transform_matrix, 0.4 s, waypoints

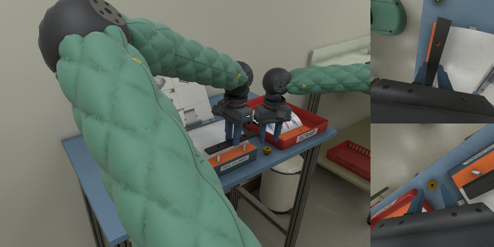R 640 -368 67, -1 0 -100, 44 90 0, 41. L 668 -213 112, 0 0 -100, 100 -9 0, 26. Base. Camera 150 355 597, 70 -52 -49, -60 -80 -2
right matrix: -0.899 0.438 -0.011 0.640 0.438 0.899 0.003 -0.368 0.011 -0.002 -1.000 0.067; gripper: 0.041
left matrix: 0.088 0.996 -0.002 0.668 0.996 -0.088 0.005 -0.213 0.004 -0.002 -1.000 0.112; gripper: 0.026
base: 0.000 0.000 0.000

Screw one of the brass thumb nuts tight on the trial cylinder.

left matrix: 0.088 0.996 -0.001 0.668 0.996 -0.088 0.002 -0.214 0.002 -0.001 -1.000 0.107; gripper: 0.010
